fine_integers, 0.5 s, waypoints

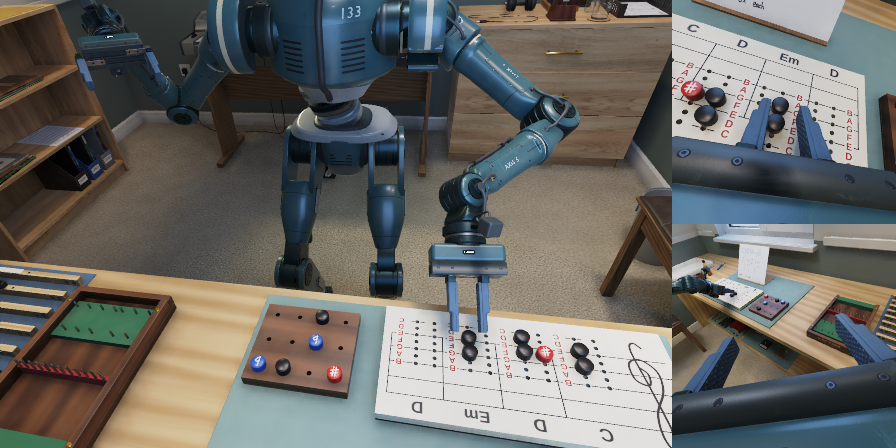R 294 -360 1099, 75 59 -31, 64 -76 10, 110. L 598 292 831, 81 5 -59, 7 -100 0, 30. Base. Camera 1001 184 1349, -76 -16 -63, -16 99 -6
29354,-35995,109915,-21329,-8670,-16090,11000,59838,29185,83100,-27695,-904,-14160,3021,0,0,0

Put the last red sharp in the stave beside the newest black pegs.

29353,-36009,109892,-21330,-8665,-16085,11000,67008,12333,84733,-27996,248,-14405,3021,8,6,0
